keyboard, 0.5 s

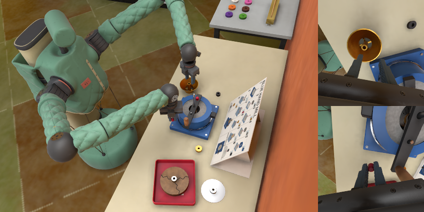R -70 1146 763, 0 100 0, 100 0 0, 15. L 37 1164 1035, 0 100 -1, 60 -1 -80, 41. Base. Camera 1288, -10 80 59, 99 12 0

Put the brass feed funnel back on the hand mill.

R> d84 r37 w33 q6 x15 L> a2 f37 w21
